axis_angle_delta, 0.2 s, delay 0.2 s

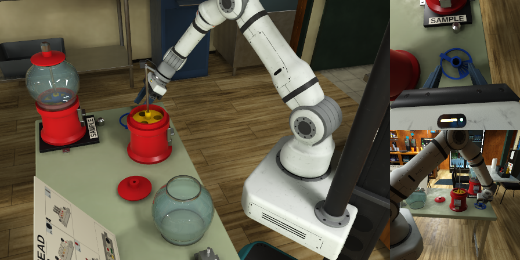R 695 24 905, 36 50 -78, 81 -58 0, 60. Base. Camera -128 906 1685, 44 -67 -60, -82 -57 4

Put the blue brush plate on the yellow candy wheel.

position: 0.1 0.2 -0.3; rotation: -0.62 -0.26 -0.74 0.1
